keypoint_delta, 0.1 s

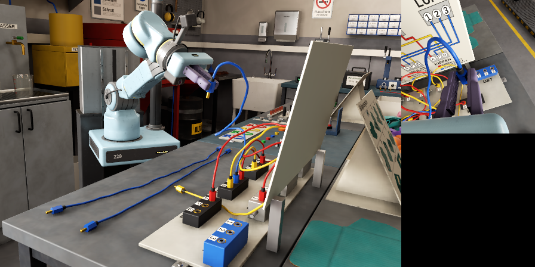R 14 76 713, 69 46 -56, -63 0 -78, 15. Camera 393, 1 24 97, 100 -4 0

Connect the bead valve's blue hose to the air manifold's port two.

R527550485471470444484469473
